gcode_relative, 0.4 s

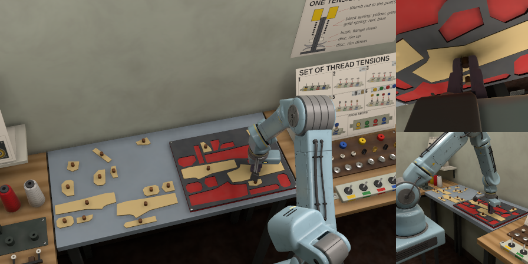R 531 -57 28, 0 -1 -100, -27 -96 0, 10. Base. Camera -252 468 1343, 59 -23 -78, -30 -95 5

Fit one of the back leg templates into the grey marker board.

G91 G1 X0.1 Y-0.1 Z-0.5 A0.0 B0.0 C0.0 S25.3
